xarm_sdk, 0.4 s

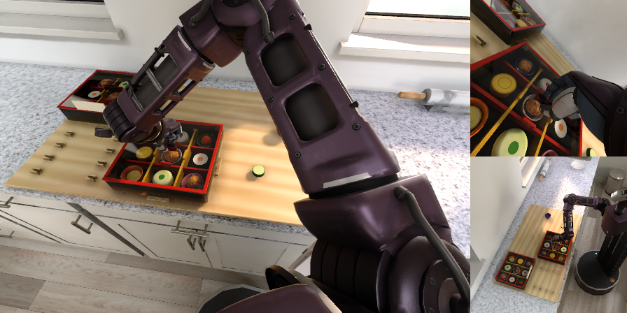R 526 -79 999, 0 0 -100, 78 -63 0, 15, tips 13 28 103, 19 56 104, 3 56 104, -8 34 56, -18 33 50. Base. Camera 115 -41 1420, 53 -32 -79, -52 -85 0
arm.set_servo_cartesian([525.9, -78.7, 998.9, -179.8, 0.1, 51.2])
arm.set_gripper_position(158)
arm.move_thumb(13.2, 28.4, 103.4)
arm.move_index(18.9, 56.2, 103.9)
arm.move_middle(2.9, 55.7, 103.8)
arm.move_ring(-8.1, 34.0, 55.7)
arm.move_little(-17.6, 32.8, 50.5)
base.move(0.0, 0.0, 0.0)

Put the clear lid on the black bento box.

arm.set_servo_cartesian([525.2, -78.0, 1028.0, -179.7, 0.1, 51.2])
arm.set_gripper_position(230)
arm.move_thumb(13.2, 22.8, 104.4)
arm.move_index(19.9, 56.5, 105.0)
arm.move_middle(4.4, 56.5, 104.8)
arm.move_little(-17.4, 32.8, 50.6)
base.move(0.1, 0.1, 0.0)
